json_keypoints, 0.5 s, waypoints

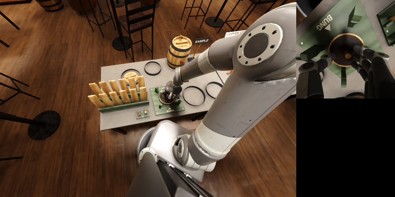R 394 207 76, 1 9 -100, 2 100 9, 53, tips 0 -44 175, 30 31 178, 0 32 178, -30 31 178. Base. Camera -6 185 797, 37 20 -91, 47 -88 0
{"arm": {"points": [393.5, 195.8, 195.9, 393.4, 170.4, 73.1, 394.9, 242.8, 79.7], "thumb": [0.0, -43.5, 175.3], "index": [30.3, 30.6, 178.1], "middle": [0.0, 32.5, 178.3], "ring": [-30.3, 30.7, 178.1]}, "base": [0.0, 0.0, 0.000]}

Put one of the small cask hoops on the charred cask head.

{"arm": {"points": [450.0, 134.0, 247.9, 443.7, 102.9, 128.0, 456.4, 164.2, 127.8], "thumb": [0.0, -34.5, 176.3], "index": [30.3, 31.5, 178.1], "middle": [0.0, 31.9, 178.2], "ring": [-30.3, 31.5, 178.1]}, "base": [-0.2, 0.0, 0.000]}
